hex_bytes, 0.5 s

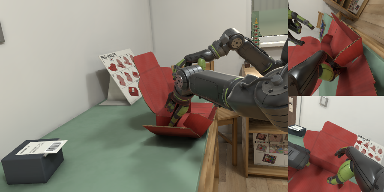R 145 189 906, -40 91 -12, -86 -33 38, 77, tips 15 1 125, 24 92 126, 7 93 125, -10 40 66, -22 39 59. L 67 309 783, -48 87 15, -31 -1 -95, 0, tips 14 -38 124, 24 -50 125, 7 -51 124, -10 -43 56, -22 -42 50. Base. Camera 1132, -2 25 97, 100 10 0

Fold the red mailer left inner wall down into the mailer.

6235267BB6A3846BC23288008008008008008008008008008008008008008008008037FD7FB800800800FF2800800800800800800800800800800800800800800800800800800
